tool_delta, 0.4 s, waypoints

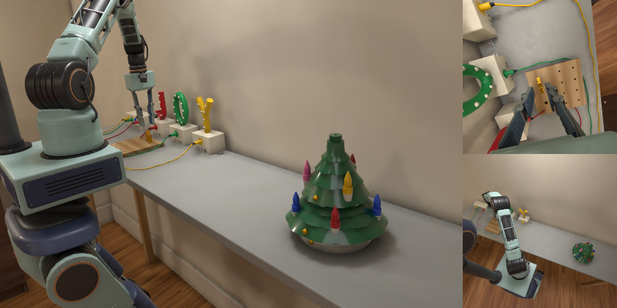R -355 328 1436, 1 100 -1, -78 0 -62, 30. Base. Camera 438, -3 32 95, 100 8 0

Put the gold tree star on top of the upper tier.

R494501508500498498500 B500500500
